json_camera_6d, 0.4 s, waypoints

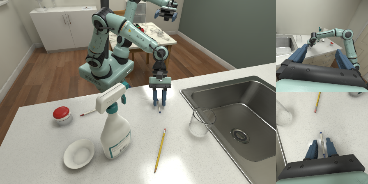R 100 53 647, 0 99 14, -100 0 -2, 30. L 156 -441 816, -36 66 -66, -93 -30 20, 94. Camera 487, 1 -75 -66
{"right": {"position": [0.100, 0.053, 0.647], "rotation": [0.021, 0.136, -0.990, -1.000, 0.003, -0.021], "gripper": 0.030}, "left": {"position": [0.156, -0.441, 0.816], "rotation": [0.061, -0.684, -0.727, -0.932, -0.300, 0.204], "gripper": 0.094}}

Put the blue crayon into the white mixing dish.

{"right": {"position": [0.100, 0.059, 0.652], "rotation": [0.021, 0.137, -0.990, -1.000, 0.003, -0.021], "gripper": 0.030}, "left": {"position": [0.156, -0.441, 0.816], "rotation": [0.062, -0.684, -0.726, -0.932, -0.300, 0.204], "gripper": 0.094}}
